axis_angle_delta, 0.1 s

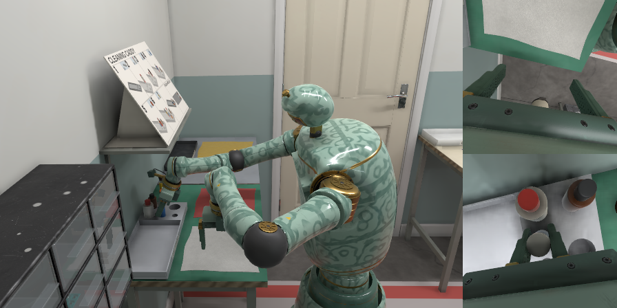R 702 -100 51, 42 -2 -91, 0 -100 2, 27. L 433 208 125, 0 -1 -100, -100 -1 0, 110. Base. Camera 362 1092 788, 4 -92 -39, -100 -4 -3

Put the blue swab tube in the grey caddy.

right position: 0.0 -0.1 -0.3; rotation: 0.46 0.89 0.00 0.3; gripper: 6.7
left position: 0.0 0.0 0.0
base: 0.0 0.0 0.0
